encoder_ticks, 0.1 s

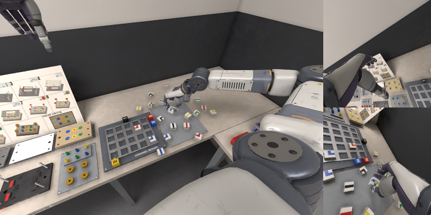R joints 63 90 -78 117 81 -40 3, 460 -379 941, 0 -1 -100, 90 44 0, 24, tips 15 27 125, 23 67 126, 6 66 126, -10 41 59, -21 41 53. L joints 111 5 -72 65 69 -97 56, 624 -30 1295, 0 0 -100, -100 0 0, 96, tips 15 12 123, 21 -106 124, 4 -106 125, -13 -107 122, -28 -104 102. Torso joints 716. Base. Camera 114 -49 1429, 56 -42 -71, -61 -79 0
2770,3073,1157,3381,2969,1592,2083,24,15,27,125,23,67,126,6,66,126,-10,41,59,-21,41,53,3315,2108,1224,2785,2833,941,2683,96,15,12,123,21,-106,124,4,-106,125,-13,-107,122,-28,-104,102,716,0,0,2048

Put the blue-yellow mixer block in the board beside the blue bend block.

2769,3045,1168,3358,3124,1565,1827,9,16,37,123,23,62,125,6,62,124,-10,41,58,-21,40,53,3315,2109,1224,2787,2833,940,2683,96,15,12,123,21,-106,124,4,-106,125,-13,-107,122,-28,-104,102,716,0,0,2048
